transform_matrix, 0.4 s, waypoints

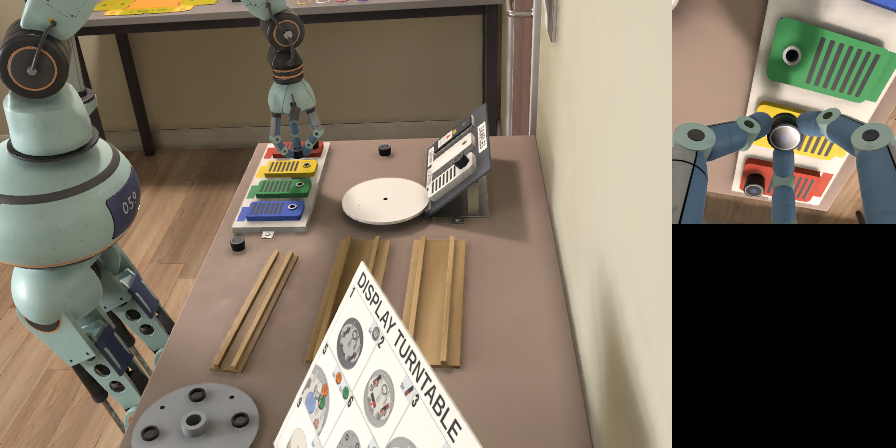R 404 151 85, 0 0 -100, -97 26 0, 23, tips 0 -19 146, 17 10 146, -17 9 146. Base. Camera 728 -1278 803, -15 84 -53, 99 12 -10
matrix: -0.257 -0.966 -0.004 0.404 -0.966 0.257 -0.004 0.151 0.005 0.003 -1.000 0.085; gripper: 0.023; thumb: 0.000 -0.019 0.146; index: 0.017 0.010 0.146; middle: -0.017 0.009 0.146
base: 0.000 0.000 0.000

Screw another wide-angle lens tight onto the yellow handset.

matrix: -0.045 -0.999 0.003 0.409 -0.999 0.045 0.000 0.184 0.000 -0.003 -1.000 0.070; gripper: 0.009; thumb: 0.000 -0.013 0.144; index: 0.011 0.006 0.143; middle: -0.010 0.005 0.143
